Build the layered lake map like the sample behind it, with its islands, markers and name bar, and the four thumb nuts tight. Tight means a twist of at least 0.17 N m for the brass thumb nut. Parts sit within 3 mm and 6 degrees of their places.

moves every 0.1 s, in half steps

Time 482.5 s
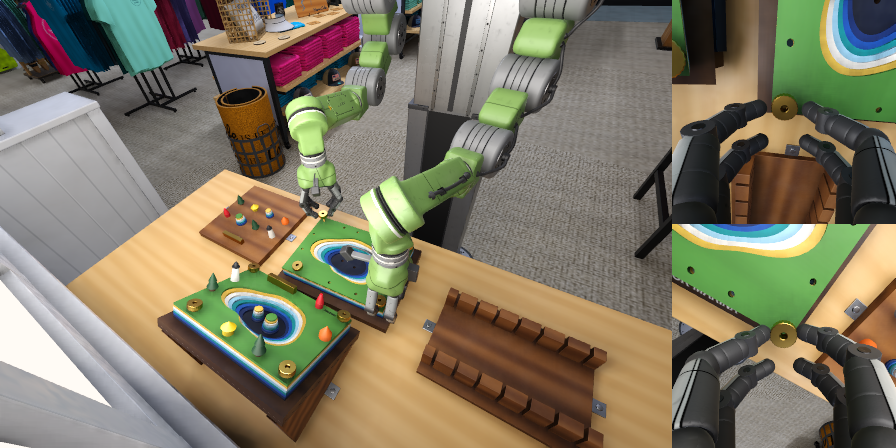C546 R478635397500600500400500493022t518481647i518519647m482517647r482483646e513584465 L513637327500600500542500591031t518523646i518476647m482477647r482524647e565588382

R503508501 L503510501
R501510502 L503504501t500499500i500503499m500503499r500497499
R501510502 Lt500489497i500516494m500517494r500483494
R501508502 Lt500499500i500502499m500502499r500497499
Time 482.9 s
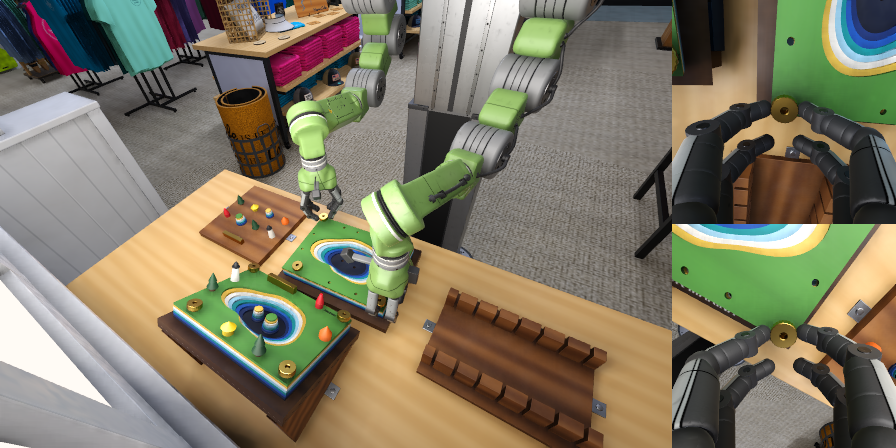C546 R478638397500600500400500493022t518481647i518519647m482517647r482483646e513585465 L513638327500600500542500591021t518518646i518482646m482487644r482513644e565589382

Lt500493498i500511497m500509497r500490497
L501498502t500488495i500519493m500512495r500488495
Lt500489496i500517494m500511496r500489496
Lt500491497i500513496m500504499r500496499
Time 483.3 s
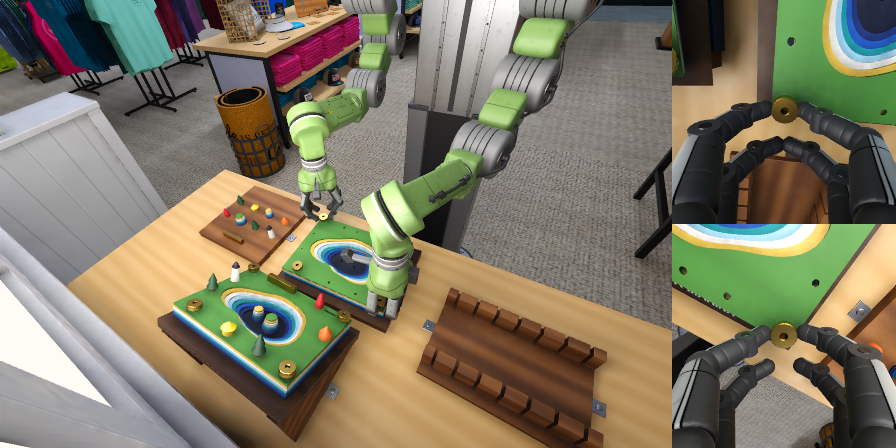C546 R478638397500600500400500493022t518481647i518519647m482517647r482483646e513586466 L513638327500600500542500591020t518518646i518483646m482493642r482506642e565589382

Rt500504499i499494499m500496499r500503500 Lt500489496i500517494m500505498r500495498
Rt500507498i499489497m500491497r500508498 Lt500485494i500522491m500510495r500490495
R503500501t500508497i499487496m500490496r500510497 Lt500486495m500510496
R503500501500502500500i499488496m500493497 Li500521492r500491496
R503500501500510500500t500506498i499491497m500499499r500502499 L501498502500508500500t500487495i500519492m500507497r500492497
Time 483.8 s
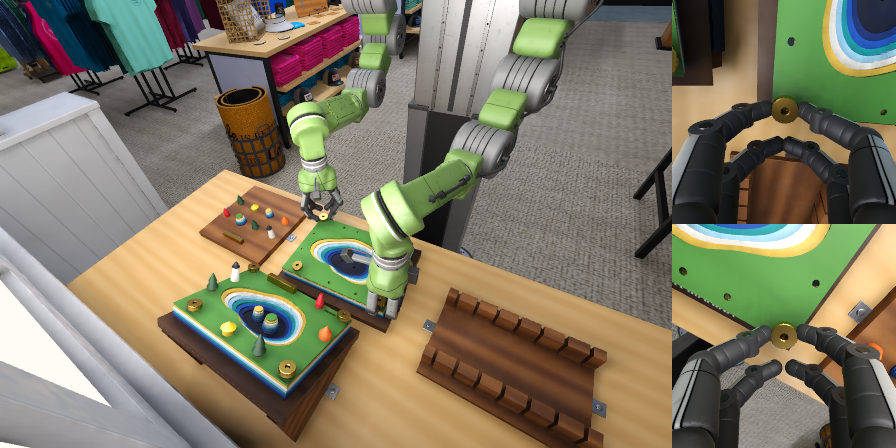C546 R478638397500600500400500493019t518483646i518518647m482508643r482491644e513586466 L513638327500600500542500591019t518518646i518483646m482494642r482506642e565589382

R505500502500530500500t500504499i499493498m500503501r500497501 L499498498500528500500t500488496i500518494m500506498r500494498
R509500500500556500500i499494498m500504502r500496502 L498498495500552500500t500490496i500516494m500504498r500496498
R513500499500586500500i499494498 L492498492500580500500t500491497i500514495m500502499r500497499
R515500495500604500500i499493498 L490500491500598500500t500492498i500512496m500501500r500499500
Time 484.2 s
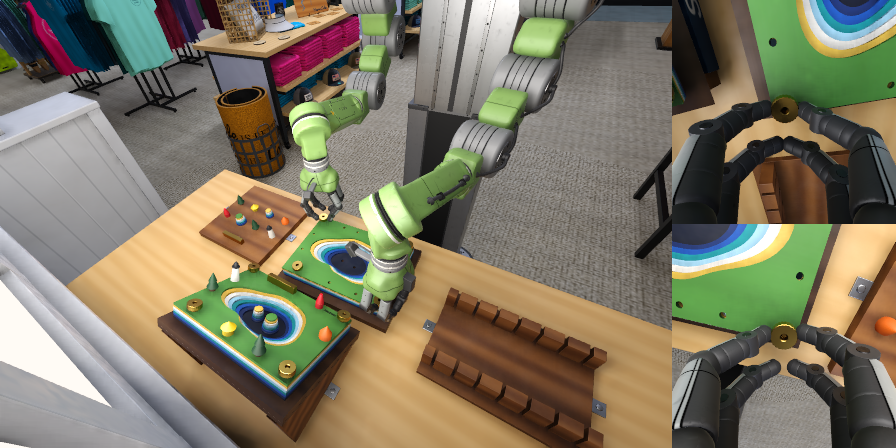C546 R479638397500600500405500532020t518482647i518518647m482511645r482489645e513588466 L512638325500600500572500569019t518518646i518483646m482494643r482506643e564587381

R515500493500612500500i499493498 L487500495501604502500t500493498i500511496m500499500r500501500
R514500492500614500500i499493498 L486498498499604503500t500494498i500509497m500498501r500501501
R510500489500614500500t500503499i499495498m500502500r500498500 L485498500498606501500t500495498i500507498m500497501r500503501
R507500486500612500500t500502499i499495499m500502501 L486500502500606500500t500496499i500506499m500496502r500504502
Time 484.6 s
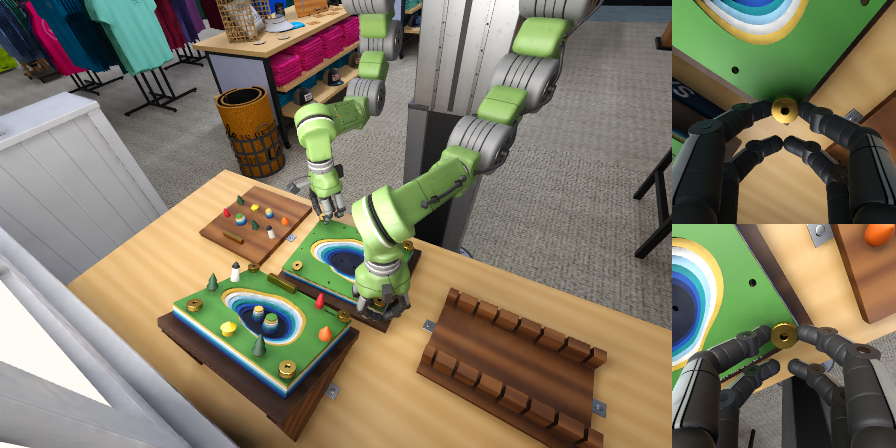C546 R482638395500600500460500592020t518483647i518519647m482511645r482488645e513592464 L509638324500600500600500499020t518519647i518483646m482492644r482508644e562584380

R503500488500614500500i499496499m500502501r500497500 L485500507500606500500i500506498
R501500487500614500500t500504499i499493498m500499500r500501500 L487500510498606501500i500507498m500499501
R498500486500612500500t501507498i499488497m500494498r500506498 L490498511498606501500i500506498m500499500r500501500
R494500487500612500500t501510497i498485495m500490496r500510497 L490500513500604500500t500496499i500505499m500499500r500501500
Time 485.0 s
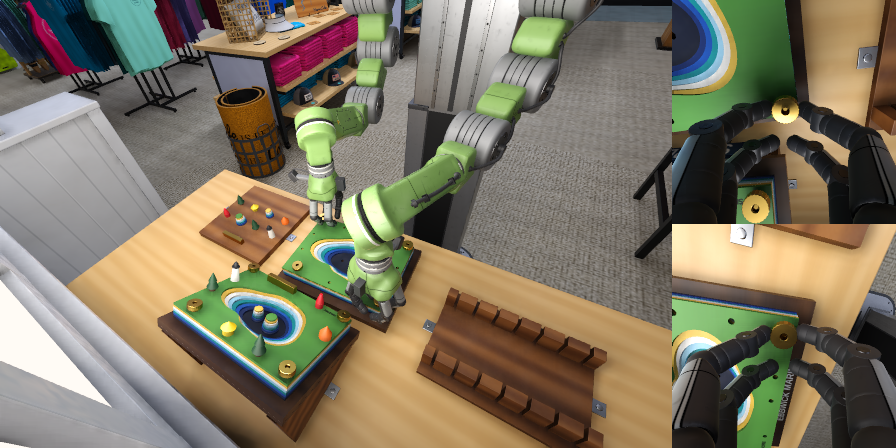C546 R482638392500600500541500591020t518482647i518518647m482511645r482488645e511596460 L506638326500600500570500429020t518519647i518482647m482489645r482511645e560582380

R491500491498612501500t500509497i498487496m500493497r500507497 L494500516500604500500t500497499i500504499m500498500r500502500
R490498491498612501500t500507498i498490497m500499500r500501500 L497500517500604500500
R487498495500614500500t500505498i498493498m500504501r500496501 L499500518500606500500i500505498r500501500
R486500498499614498500t500504499i498494499m500505502r500495502 L502498519500606500500t500495498i500508497m500502499r500497499
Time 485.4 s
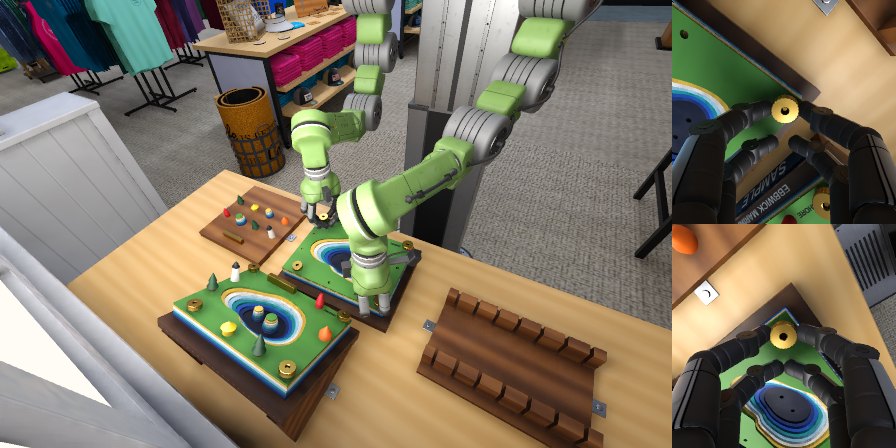C546 R479638389500600500595500531020t518482647i518518647m482507644r482492644e510599456 L504638329500600500500500400021t518519647i518482647m482487645r482513645e560580382

R485500500500612500500i498495499m500505502r500495502 L505498517500606500500t500492497i500511496m500506498r500494498
R486500504500612500500t500503499i498496498m500504501r500496501 L509500516500606500500t500490497i500513495m500508497r500492497
R488500508498614501500i499496499m500503501r500497501 L511498515500606500500i500514495r500493497
R489500509500614500500t500502499i499496499m500503501 L514498511501606502500t500492497i500513496m500503499r500497499
